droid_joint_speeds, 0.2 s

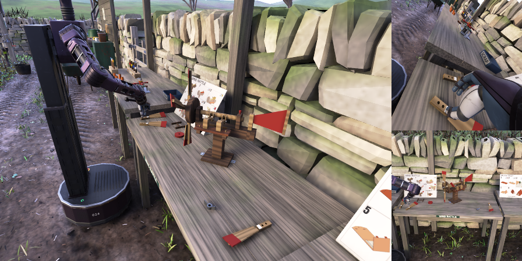R joints 30 58 -66 94 89 -36 -53, 393 -200 74, 0 0 -100, 37 93 0, 32, tips 12 17 104, 20 61 105, 5 62 105, -8 33 56, -18 33 50. Torso joints 808. Base. Camera 266 -1545 617, 31 84 -44, 94 -33 3

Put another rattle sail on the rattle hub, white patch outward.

[-0.10, -0.17, 0.01, -0.29, 0.11, 0.07, -0.27, 0.60, 0.000, 0.000, 0.000, 0.000, 0.000, 0.000, 0.000, 0.000, 0.000, 0.000, 0.000, 0.000, 0.000, 0.000, 0.000, 0.000, 0.000, 0.000, 0.00]
